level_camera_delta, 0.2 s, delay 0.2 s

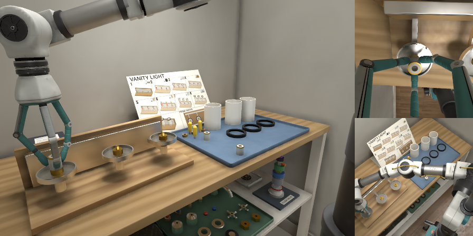R -302 241 459, 0 100 0, 99 0 15, 23, tips 0 -16 198, 16 9 200, -16 11 199. Base. Camera 369, -1 30 95, 100 3 0

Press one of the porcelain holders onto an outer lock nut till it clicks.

R500489500500500500511t500491501i507504500m493503500 B500500500
